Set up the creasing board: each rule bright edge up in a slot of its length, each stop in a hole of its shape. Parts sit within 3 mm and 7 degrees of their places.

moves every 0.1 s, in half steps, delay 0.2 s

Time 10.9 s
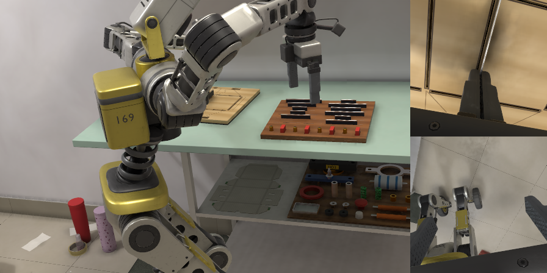C525 R539629569500600500526500403110e492577515 L471700766500600500590500455001e406626740

L498520499
L501518498
hold
hold
L502500501
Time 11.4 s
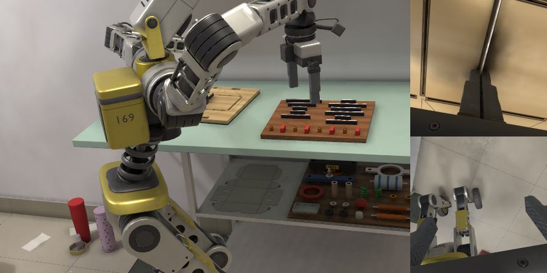C525 R539629569500600500526500403110e492577515 L471703766500600500590500456001e407626740

hold
L502500501498500499525
hold
hold
hold
hold
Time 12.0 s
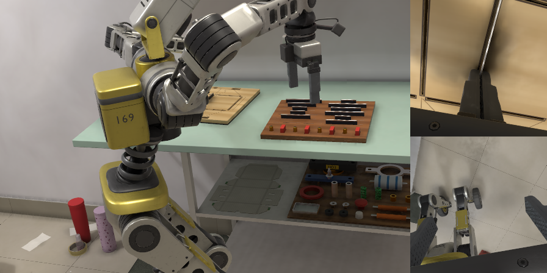C525 R539629569500600500526500403110e492577515 L471703766500600499590500456001e407626740

hold
L498500499
L498492499
L500482500
L512470496500508500500
L527462490500518500500
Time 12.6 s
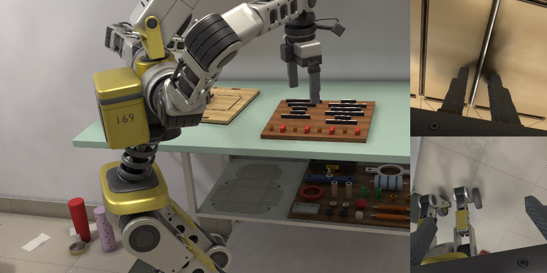C525 R539629569500600500526500403110e492577515 L471702766500600499590500456026e407626740

L553464480500532500500
L577472471500544500500
L598480461500550500500
L609486459500550500500
L614492456500552500500
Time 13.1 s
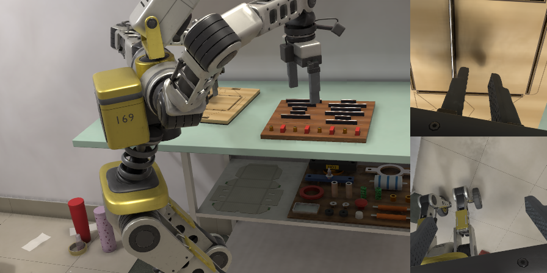C525 R539629569500600500526500403110e492577515 L484694761500600499575500433026e418627744

L614498456500552500500
L614500456500550500500e610506506
L614500456500550500500e611502496
L614498456501550498500e610502487
L614502456501550498500e611504477
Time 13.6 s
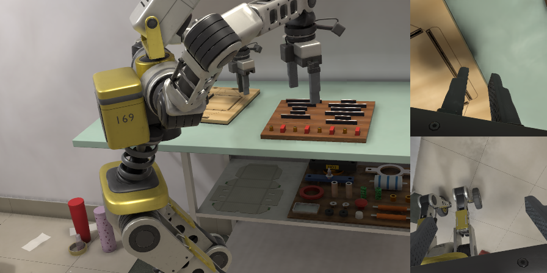C525 R539629569500600500526500403110e492577515 L515692749499600499535500407026e447629747

L614504456501552498500
L612508456501552498500
L598516461500550500500
L578520469500546500500
L553518480501534498500
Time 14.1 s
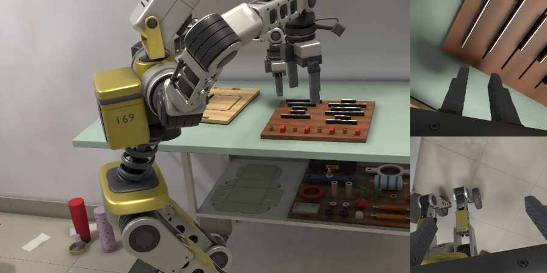C525 R539629569500600500526500403110e491577515 L545693737500600499488499401026e476631737

L533516490501520498500
L514510496501510498500
L504504499
hold
hold
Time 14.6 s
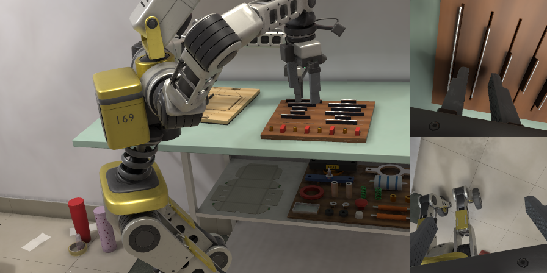C525 R539629569500600500526500403110e492577515 L556697733500600500466500406026e484633731

L499508502
L497518501
L498522499
L500520500
L500514500
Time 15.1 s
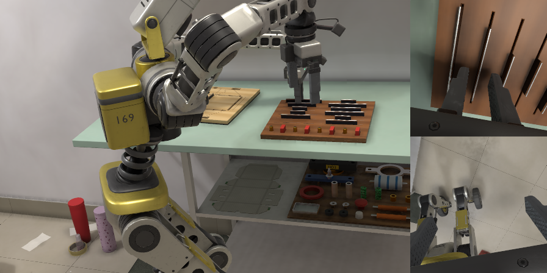C525 R539629569500600500526500403110e492577515 L555700733500600500466500406026e484635731

L500510500500498500474
hold
hold
hold
L500498500
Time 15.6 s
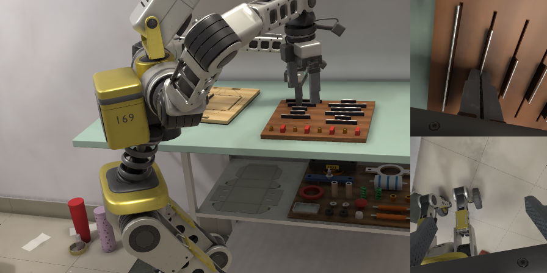C525 R539629569500600500526500403110e492577515 L556702733500600500467500406001e484636731

L500492500
L500482500
L500474500
L499470502
L489472502500502500500
L471476505e473482523
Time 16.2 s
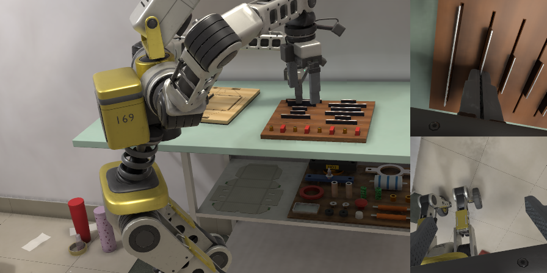C525 R539629569500600500526500403110e492577515 L555698734500600500467500406001e484634731

L443478512500502500500e445482538
L416482518500504500500e420486549
L393490523e400490551
L382494523499504502500
L378496524499506502500
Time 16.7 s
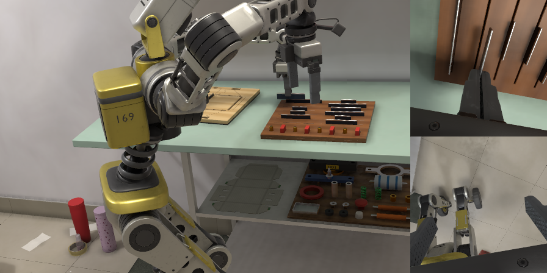C525 R539629569500600500526500403110e492577515 L541693736500600500464500407001e466630742

L375500525500506500500
L375502525500504500500
L375502525499504502500
L375502525499504502500
L377504526499506502500
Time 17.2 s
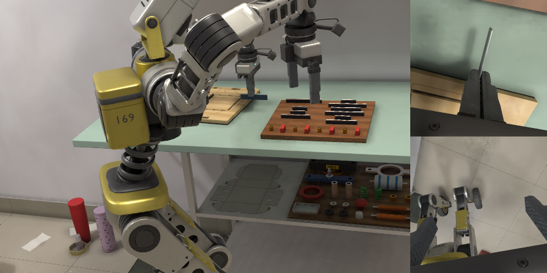C525 R539629569500600500526500403110e492577515 L508692743500600501460501408001e433628747

L393508523
L414510517499504502500e420494475
L441510512e445498481
L464510507500502500500e468500487
L484512503
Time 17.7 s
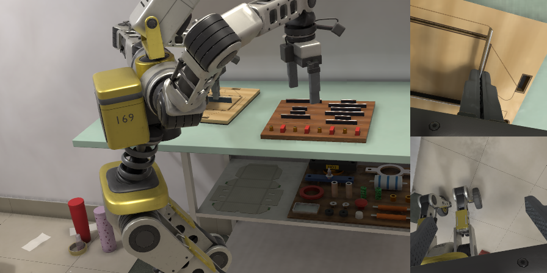C525 R539629569500600500526500403110e492578515 L480694749500600500457500410001e409626741

L496514501
hold
L502502501
hold
hold
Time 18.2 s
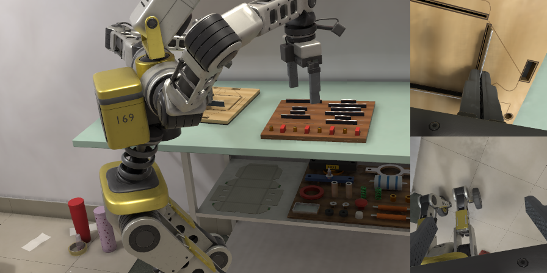C525 R539629569500600500526500403110e492577515 L477696749500600500456500410001e407626740

L500508500
L500514500
L500518500
L500518500
L500518500
